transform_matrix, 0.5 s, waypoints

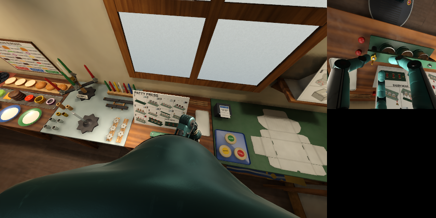R 333 -110 136, 4 11 -99, 29 95 11, 46, tips 0 -39 153, 25 14 152, -23 13 152. Base. Camera 96 14 887, 50 8 -86, 17 -99 0
matrix: -0.957 0.288 0.037 0.333 0.291 0.951 0.105 -0.110 -0.005 0.111 -0.994 0.136; gripper: 0.046; thumb: 0.000 -0.039 0.153; index: 0.025 0.014 0.152; middle: -0.023 0.013 0.152
base: 0.000 0.000 0.000

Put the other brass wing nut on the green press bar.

matrix: -0.850 0.523 0.063 0.403 0.527 0.843 0.104 -0.168 0.001 0.122 -0.993 0.134; gripper: 0.037; thumb: 0.000 -0.027 0.153; index: 0.022 0.014 0.153; middle: -0.023 0.014 0.152
base: 0.000 0.000 -0.001
